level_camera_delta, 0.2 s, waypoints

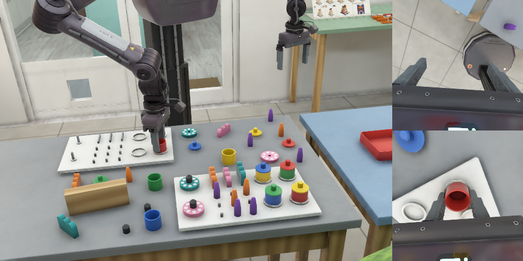R -154 645 1117, 0 100 0, -28 0 -96, 41. L 337 513 1453, 0 100 -1, -88 0 -48, 110. Base. Camera 686, -3 47 88, 100 5 0

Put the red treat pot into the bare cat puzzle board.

R500500500500500500515 L500500500500500500500 B500500500
